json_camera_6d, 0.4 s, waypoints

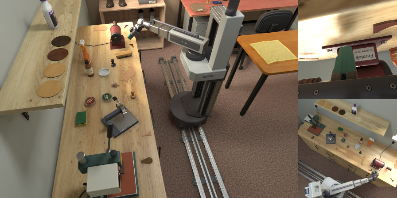R -183 -582 1847, -66 56 50, 15 75 -64, 0. Base. Camera 1077, -2 -64 -76
{"arm": {"position": [-0.183, -0.582, 1.847], "rotation": [0.734, 0.353, 0.580, 0.147, 0.752, -0.643], "gripper": 0.000}, "base": [0.000, 0.000, 0.000]}

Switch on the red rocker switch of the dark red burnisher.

{"arm": {"position": [-0.213, -0.586, 1.853], "rotation": [0.735, 0.343, 0.585, 0.151, 0.759, -0.634], "gripper": 0.000}, "base": [0.000, 0.000, 0.000]}
